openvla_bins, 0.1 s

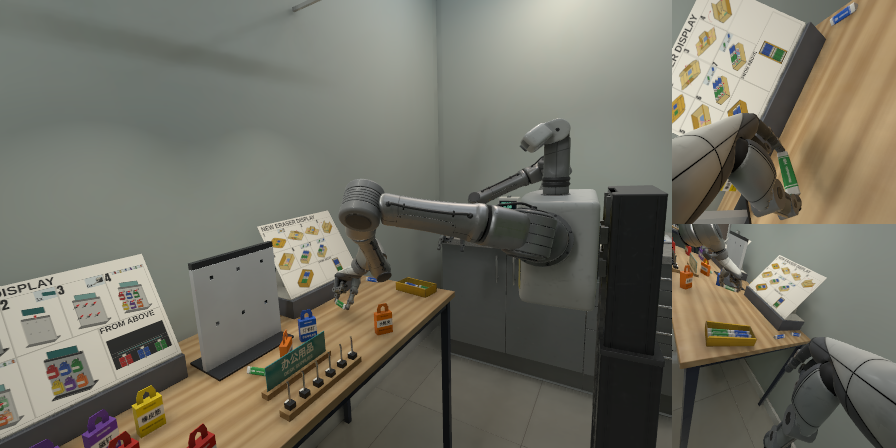R 532 112 1634, -9 100 3, -99 -9 6, 61, tips 10 -2 134, 16 104 135, 7 47 80, -11 43 71. L 24 280 1267, -26 97 0, 52 14 -84, 41, tips 12 -11 134, 16 -89 135, 7 -47 69, -11 -45 61. Base. Camera 553, -7 -98 -17

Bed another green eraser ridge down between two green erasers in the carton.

128 128 128 128 128 128 151 128 128 128 128 128 128 128 128 128 128 128 128 145 121 139 136 126 116 64 128 128 128 128 128 128 128 128 128 128 128 128 128 128 128
